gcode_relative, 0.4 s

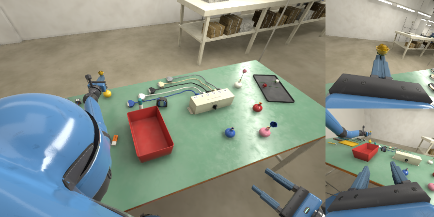R 413 -113 227, 30 93 -20, 92 -23 31, 60. L 529 842 149, 80 59 -8, 59 -81 0, 1. Base. Head 36 47. Camera 95 47 740, 55 40 -73, 59 -81 0

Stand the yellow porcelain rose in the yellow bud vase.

T2 G91 G1 X0.9 Y1.8 Z-28.2 A-2.3 B3.1 C-0.1 S0.0
